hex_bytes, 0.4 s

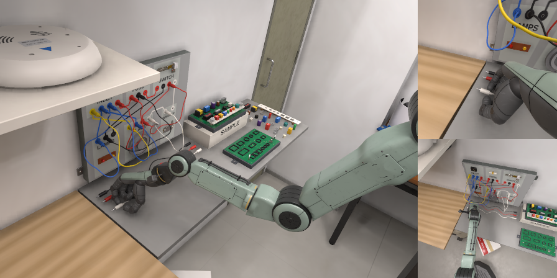R -177 792 731, -31 87 -38, -79 -1 62, 8, tips 23 38 128, 24 76 131, 8 53 90, -13 48 80. Base. Camera 790, 7 55 83, 99 -13 0

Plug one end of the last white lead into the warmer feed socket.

8038068088197F7811F2F7FA82480680B7CB803800800800800800800800800800
